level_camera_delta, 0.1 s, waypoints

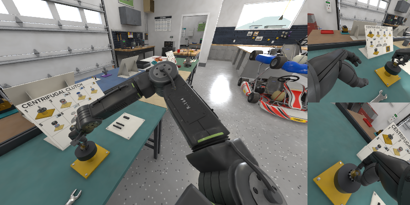R -322 415 287, 0 100 -1, -97 0 24, 4, tips 7 28 104, 14 51 106, 6 38 53, -9 36 47, -18 35 43. L -423 338 44, 41 67 62, 83 0 -55, 46, tips 13 -10 105, 20 -68 105, 5 -69 106, -8 -33 55, -18 -33 50. Base. Camera 540, 0 54 84, 100 0 0

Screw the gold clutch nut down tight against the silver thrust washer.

R502500502501531499496t514528486i506469483m500499501r500500500l501499501 L500500500500500500499t500500500i500500500m500501500r500500499l500500500 B500500500
